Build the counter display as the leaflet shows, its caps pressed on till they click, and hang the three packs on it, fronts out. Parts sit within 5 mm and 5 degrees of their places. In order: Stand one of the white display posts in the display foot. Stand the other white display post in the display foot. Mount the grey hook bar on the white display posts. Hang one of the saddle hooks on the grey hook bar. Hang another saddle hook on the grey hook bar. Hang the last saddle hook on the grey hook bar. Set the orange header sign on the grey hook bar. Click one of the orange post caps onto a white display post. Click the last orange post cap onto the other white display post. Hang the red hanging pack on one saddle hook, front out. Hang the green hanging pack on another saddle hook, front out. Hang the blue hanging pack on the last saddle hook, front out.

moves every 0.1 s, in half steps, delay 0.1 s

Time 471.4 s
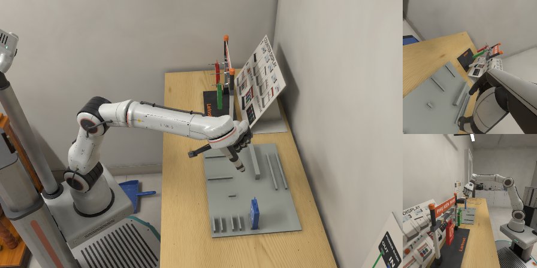C544 R526744465539592502492501600045t521521677i521612678m509562606r486557594l469555584e415694468

R530522399501502491500
R524524404502502489500
R521528417502504489500
R515528441501502491500
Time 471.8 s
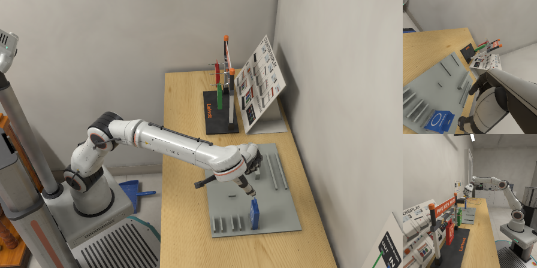C544 R532748446544590504492500600045t521521677i521612678m509562606r486557594l469555584e421699460

R509526466500502493500
R503514488
R498502499
hold
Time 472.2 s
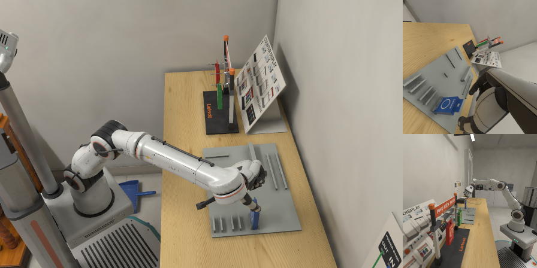C544 R534754437548588504494498600045t521521677i521612678m509562606r486557594l469555584e423702456

hold
hold
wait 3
R498498503
hold
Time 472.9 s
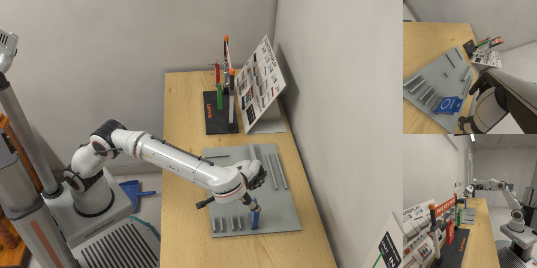C544 R534754437548588504494499600045t521521677i521612678m509562606r486557594l469555584e422702456

hold
hold
R502524501500498500500
R503550502500496500500
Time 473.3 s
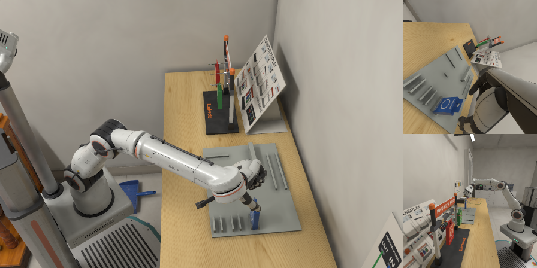C544 R534755438548588504493499600045t521521677i521612678m509562606r486557594l469555584e422702456

R503560502
R502552501498498499500
R497540501
R497530501
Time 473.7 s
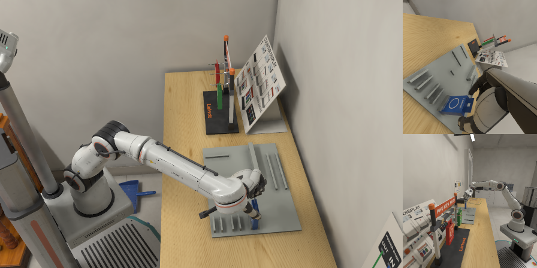C544 R535766438548588505491500600045t521521677i521612678m509562606r486557594l469555584e424703456

R497514501500500500500
hold
hold
Rt500503500i500497500
Rt500506500i500495500
